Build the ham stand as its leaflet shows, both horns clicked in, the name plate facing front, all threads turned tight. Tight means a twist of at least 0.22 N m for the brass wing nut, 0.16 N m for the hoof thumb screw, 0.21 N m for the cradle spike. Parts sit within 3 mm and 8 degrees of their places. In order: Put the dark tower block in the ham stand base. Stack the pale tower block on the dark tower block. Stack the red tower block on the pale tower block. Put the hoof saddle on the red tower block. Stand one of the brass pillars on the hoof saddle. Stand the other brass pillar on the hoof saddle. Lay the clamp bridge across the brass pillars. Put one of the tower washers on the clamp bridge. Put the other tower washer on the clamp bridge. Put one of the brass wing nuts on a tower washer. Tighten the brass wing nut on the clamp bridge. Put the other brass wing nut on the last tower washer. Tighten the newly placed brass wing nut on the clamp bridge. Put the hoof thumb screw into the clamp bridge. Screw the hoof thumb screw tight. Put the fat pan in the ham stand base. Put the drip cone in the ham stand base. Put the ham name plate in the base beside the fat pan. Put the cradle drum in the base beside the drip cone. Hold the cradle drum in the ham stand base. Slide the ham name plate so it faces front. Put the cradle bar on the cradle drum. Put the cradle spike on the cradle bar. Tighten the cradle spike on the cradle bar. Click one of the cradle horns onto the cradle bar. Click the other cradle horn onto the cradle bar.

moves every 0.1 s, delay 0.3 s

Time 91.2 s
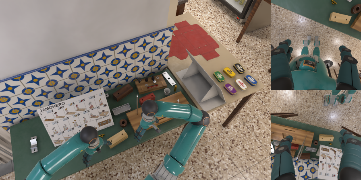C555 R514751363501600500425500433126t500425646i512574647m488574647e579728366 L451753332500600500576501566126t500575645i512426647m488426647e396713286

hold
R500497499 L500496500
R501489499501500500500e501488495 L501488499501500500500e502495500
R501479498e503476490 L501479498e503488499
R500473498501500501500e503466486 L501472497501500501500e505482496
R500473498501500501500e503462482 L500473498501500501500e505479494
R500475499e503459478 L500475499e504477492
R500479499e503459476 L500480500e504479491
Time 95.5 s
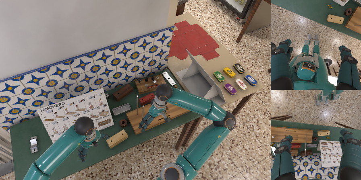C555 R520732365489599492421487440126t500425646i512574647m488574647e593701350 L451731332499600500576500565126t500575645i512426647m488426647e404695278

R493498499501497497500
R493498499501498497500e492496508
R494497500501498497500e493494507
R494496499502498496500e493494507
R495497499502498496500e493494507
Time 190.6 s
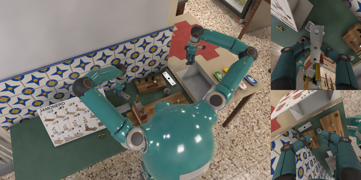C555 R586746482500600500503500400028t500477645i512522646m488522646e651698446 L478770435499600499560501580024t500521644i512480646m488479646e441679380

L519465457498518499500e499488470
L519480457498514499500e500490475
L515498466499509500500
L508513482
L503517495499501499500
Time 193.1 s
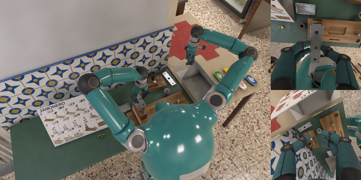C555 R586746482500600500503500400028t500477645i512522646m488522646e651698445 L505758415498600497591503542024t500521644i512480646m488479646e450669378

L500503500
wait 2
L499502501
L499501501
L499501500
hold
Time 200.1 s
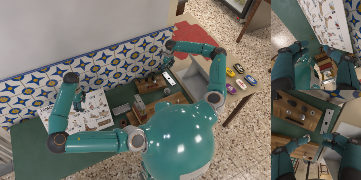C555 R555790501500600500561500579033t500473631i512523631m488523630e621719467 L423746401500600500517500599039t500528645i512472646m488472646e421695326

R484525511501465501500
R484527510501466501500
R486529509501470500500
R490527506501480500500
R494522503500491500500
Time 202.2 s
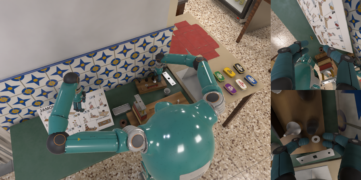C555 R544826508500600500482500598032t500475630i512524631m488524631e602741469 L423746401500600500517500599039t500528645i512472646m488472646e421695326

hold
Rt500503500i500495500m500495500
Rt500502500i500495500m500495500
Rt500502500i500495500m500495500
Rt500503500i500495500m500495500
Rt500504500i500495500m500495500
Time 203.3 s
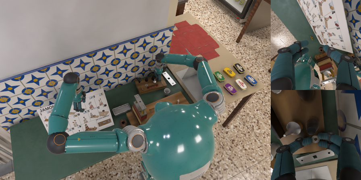C555 R544826508500600500482500598012t500483630i512512631m488513631e602741469 L423746401500600500517500599039t500528645i512472646m488472646e421695326

hold
Rt500508497i500493497m500493497
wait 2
R500495500t500507496
R500489499
R499476499
R499465497
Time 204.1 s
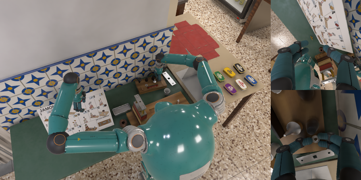C555 R544826508500600500482500598012t500483630i512512631m488512631e602741469 L423746401500600500517500599039t500528645i512472646m488472646e421695326

R494455490
R489450479
R483452468499500500500
R478458458
R475465453
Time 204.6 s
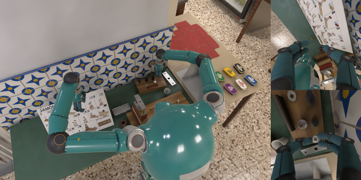C555 R542809505500600501481499598012t500483630i512512631m488512631e607730470 L424746401500600500517500599039t500528645i512472646m488472646e421695326

R473468451499501500500
R473469449
R474470450
R473470450e476479497
R473469449
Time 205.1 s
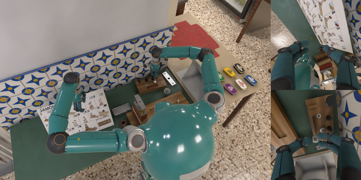C555 R531790484499600500482499598012t500483630i512512631m488512631e605721470 L423746401500600500517500599039t500528645i512472646m488472646e421695326

R473469449499501500500
R473469450
R473469450
R474470451
R475472452
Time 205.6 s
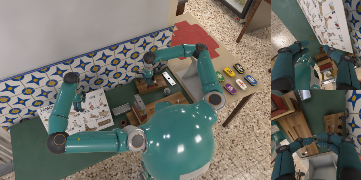C555 R517773457499600500483500599012t500483630i512512631m488512631e592710468 L423746401500600500517500599039t500528645i512472646m488472646e421695326

R477475455500501500500
R482485465
R487495477
R493500489
R498500497
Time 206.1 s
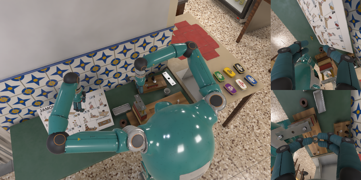C555 R504757431499600500484500599012t500483630i512512631m488512631e573700460 L423746401500600500517500599039t500528645i512472646m488472646e421695326

hold
hold
hold
R501508501499499500500
R501514501499498500500
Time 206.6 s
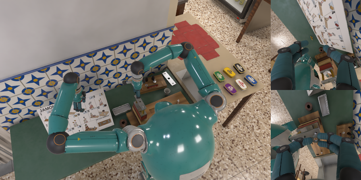C555 R501756424499600500485500599012t500483630i512512631m488512631e568699458 L423746401500600500517500599039t500528645i512472646m488472646e421695326

R501514501e502505503
R500509501
R500507500
R500507500
R500507500
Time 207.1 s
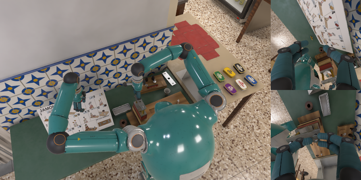C555 R501761425499600499483501598012t500483630i512512631m488512631e569701459 L423746401500600500517500599039t500528645i512472646m488472646e421695326

R500507500
hold
hold
hold
R500503500t500511494i500490493m500490494
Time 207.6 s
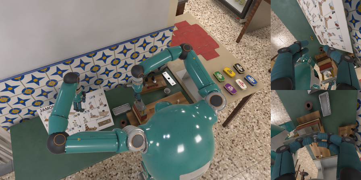C555 R501765425499600499483501598012t500483630i512512631m488512631e568703459 L423746401500600500517500599039t500528645i512472646m488472646e421695326

R500506500t500510495i500491495m500491495
Rt500503498i500497498m500497498
Rt500499500i500501500m500501500
Rt500497500i500502500m500503500
Rt500496500i500504500m500504500
Rt500495500i500505500m500505500
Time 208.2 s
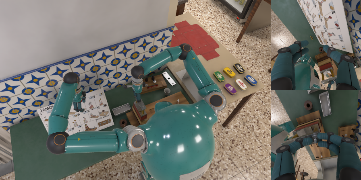C555 R501766425499600499483501598012t500483630i512512631m488512631e568703459 L423746401500600500517500599039t500528645i512472646m488472646e421695326

Rt500495500i500511500m500510500
Ri500511500m500511500
Rt500498500i500510500m500510500
Ri500503500
Ri500499500m500502500
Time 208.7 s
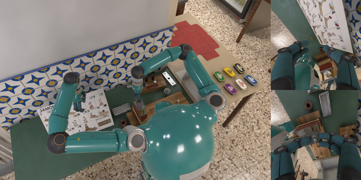C555 R501766425499600499483501598024t500477629i512519631m488519630e568703459 L423746401500600500517500599039t500528645i512472646m488472646e421695326

R500499500i500497500m500497500
R500498500t500501500m500496500
hold
hold
hold
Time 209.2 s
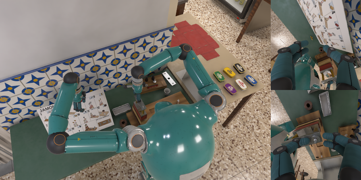C555 R501766425499600499483501598031t500476629i512524631m488526630e568703459 L423746401500600500517500599039t500528645i512472646m488472646e421695326

R500488500
R500477501t500498500i500502500m500502500
R503473510
R507479520499501500500
R510501533499505500500
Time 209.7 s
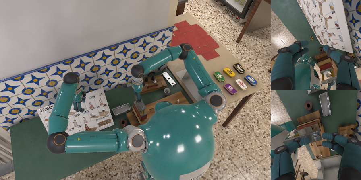C555 R501762425499600499483501598028t500477629i512522631m488522630e568702459 L423746401500600500517500599039t500528645i512472646m488472646e421695326

R512527541500511500500
R513538544500520500500
R513538544500528500500
R513536542501533500500e519514508
R512534539501534499500e515512506
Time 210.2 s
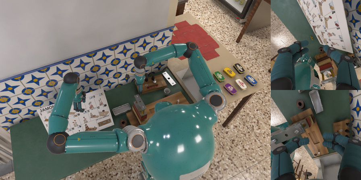C555 R505763440499600499494501600032t500475629i512524631m488524631e576703462 L423746401500600500517500599039t500528645i512472646m488472646e421695326

R511532537501534500500
R511532537500535500500
R511530537500534500500
R511532537500535500500
R512534538500534500500
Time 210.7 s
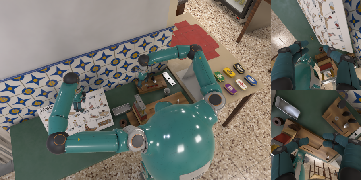C555 R512782461499600500553501585032t500475629i512524631m488524631e586712467 L423746401500600500517500599039t500528645i512472646m488472646e421695326

R512535540500534500500
R511537538501530500500
R509537532501524500500
R506530520501514500500
R503523509501506500500
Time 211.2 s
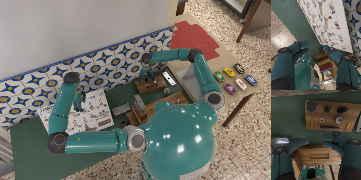C555 R518800482500600499593501536032t500475629i512524631m488524631e589722469 L423746401500600500517500599039t500528645i512472646m488472646e421695326

R501513502
R500504500500500500500
hold
hold
hold
